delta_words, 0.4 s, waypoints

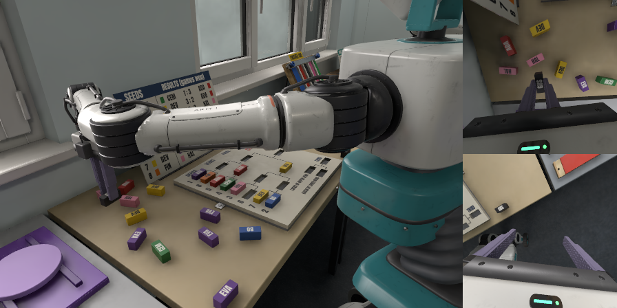R 585 314 991, 0 100 0, 95 0 30, 128. L -340 418 657, 0 100 0, 85 0 -52, 20. Base. Camera 488, -2 43 90, 100 4 0

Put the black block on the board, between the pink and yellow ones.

R right 0 L right 135 up 21 away 21 cw 2 close 20 B500500500
